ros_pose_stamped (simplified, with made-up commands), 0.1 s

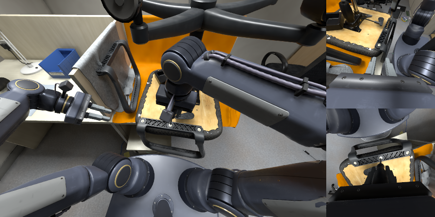R 267 9 230, 10 3 -99, 12 99 4, 27. L 243 276 190, 20 -74 -65, -97 -26 0, 26. Base. Head 9 54. Camera 42 12 571, 57 9 -81, 15 -99 0
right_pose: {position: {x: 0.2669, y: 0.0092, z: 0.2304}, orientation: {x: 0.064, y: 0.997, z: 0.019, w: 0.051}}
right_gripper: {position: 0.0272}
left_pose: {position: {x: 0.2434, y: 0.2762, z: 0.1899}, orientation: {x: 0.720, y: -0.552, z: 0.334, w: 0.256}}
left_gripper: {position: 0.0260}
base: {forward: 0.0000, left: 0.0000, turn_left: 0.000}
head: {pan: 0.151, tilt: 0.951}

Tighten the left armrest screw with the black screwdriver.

right_pose: {position: {x: 0.2680, y: 0.0102, z: 0.2292}, orientation: {x: 0.321, y: 0.946, z: 0.029, w: 0.044}}
right_gripper: {position: 0.0000}
left_pose: {position: {x: 0.2438, y: 0.2762, z: 0.1897}, orientation: {x: 0.720, y: -0.552, z: 0.334, w: 0.256}}
base: {forward: 0.0002, left: 0.0000, turn_left: 0.000}
head: {pan: 0.149, tilt: 0.951}
